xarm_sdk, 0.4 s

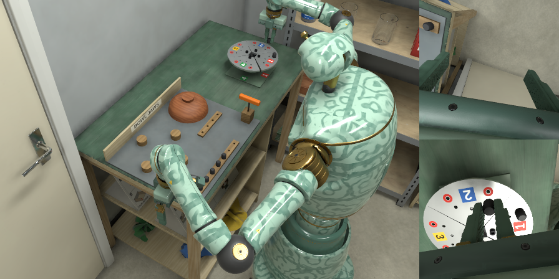R 434 -565 149, 1 1 -100, -100 8 0, 16. L 422 420 169, -1 0 -100, -1 100 0, 110. Base. Camera 74 994 1178, 26 -63 -74, -92 -40 2
right.set_servo_cartesian([433.5, -564.9, 149.3, -179.8, 0.7, -94.5])
right.set_gripper_position(125)
left.set_servo_cartesian([421.8, 419.9, 168.7, 179.9, -0.4, -179.5])
left.set_gripper_position(850)
base.move(0.0, 0.0, 0.0)

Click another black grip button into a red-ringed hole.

right.set_servo_cartesian([432.7, -571.7, 125.3, -179.8, 0.7, -94.5])
right.set_gripper_position(4)
left.set_servo_cartesian([421.9, 420.1, 168.5, 179.9, -0.4, -179.5])
